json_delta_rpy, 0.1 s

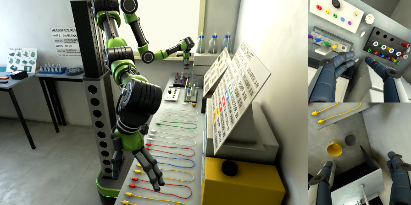R 341 -878 322, 17 -27 -95, 91 -33 26, 126, tips 0 -75 146, 12 74 147, -12 74 147. L 486 442 205, 1 0 -100, -25 97 0, 24, tips 0 21 146, 12 -20 146, -12 -20 147. Base. Camera 458 -1247 757, -13 87 -47, 99 13 -3

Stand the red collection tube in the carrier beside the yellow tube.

{"left": {"position": {"x": -9.6, "y": 23.9, "z": -0.1}, "rotation": {"roll": -0.1, "pitch": -0.2, "yaw": 4.5}}}
